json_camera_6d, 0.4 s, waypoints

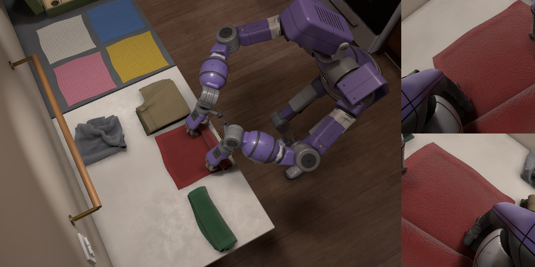R 3 -19 1763, 27 33 90, -85 52 6, 44, tips 15 17 124, 21 77 125, 4 76 125, -12 76 121. L 76 108 1701, 24 28 93, 85 -52 -6, 44, tips 15 -17 124, 21 -76 125, 4 -76 125, -13 -75 121. Base. Camera 2415, 0 -44 -90
{"right": {"position": [0.003, -0.019, 1.763], "rotation": [0.447, 0.789, -0.421, -0.853, 0.518, 0.064], "gripper": 0.044, "thumb": [0.015, 0.017, 0.124], "index": [0.021, 0.077, 0.125], "middle": [0.004, 0.076, 0.125], "ring": [-0.012, 0.076, 0.121]}, "left": {"position": [0.076, 0.108, 1.701], "rotation": [-0.470, -0.805, 0.362, 0.850, -0.523, -0.060], "gripper": 0.044, "thumb": [0.015, -0.017, 0.124], "index": [0.021, -0.076, 0.125], "middle": [0.004, -0.076, 0.125], "ring": [-0.013, -0.075, 0.121]}, "base": [0.000, 0.000, 0.000]}

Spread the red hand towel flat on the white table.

{"right": {"position": [-0.021, -0.008, 1.755], "rotation": [0.462, 0.780, -0.421, -0.881, 0.351, -0.316], "gripper": 0.042, "thumb": [0.015, 0.018, 0.124], "index": [0.021, 0.076, 0.125], "middle": [0.004, 0.075, 0.125], "ring": [-0.013, 0.076, 0.122]}, "left": {"position": [0.051, 0.118, 1.693], "rotation": [-0.456, -0.815, 0.357, 0.880, -0.354, 0.316], "gripper": 0.043, "thumb": [0.015, -0.018, 0.124], "index": [0.021, -0.076, 0.125], "middle": [0.004, -0.076, 0.125], "ring": [-0.012, -0.075, 0.121]}, "base": [0.000, 0.000, 0.000]}
